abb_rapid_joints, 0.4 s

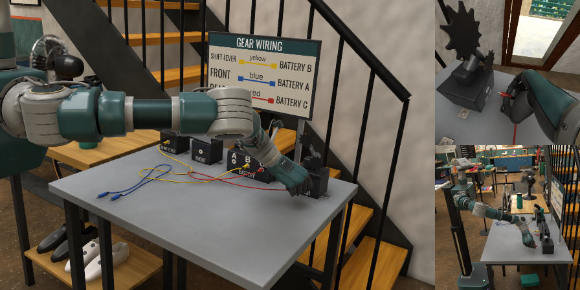R joints 94 50 -122 76 -130 66 -32, 670 -432 37, 48 -1 -87, -4 -100 0, 0, tips 19 36 106, 19 56 108, 7 45 63, -11 43 56, -22 42 51. Torso joints 737. Base. Camera -341 -846 545, 77 55 -33, 59 -81 4
MoveAbsJ [94.4,50.0,-122.0,76.2,-130.4,66.1,-32.0], vmax, fine, tool0;
g_MoveTo 0.0;
Set_thumb [18.8,35.8,106.0];
Set_index [18.6,56.3,107.6];
Set_middle [6.8,44.9,63.2];
Set_ring [-10.5,42.9,56.2];
Set_little [-22.4,42.1,51.4];
Set_torso [737.3];
Set_base [0.0,0.0,0.0];

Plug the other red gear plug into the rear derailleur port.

MoveAbsJ [93.9,48.3,-121.6,72.0,-128.4,63.3,-37.5], vmax, fine, tool0;
g_MoveTo 0.3;
Set_thumb [19.1,40.0,104.1];
Set_index [18.8,52.2,105.1];
Set_middle [6.8,44.9,63.3];
Set_ring [-10.6,43.0,55.9];
Set_little [-22.0,42.1,51.7];
Set_base [-0.1,0.0,0.0];
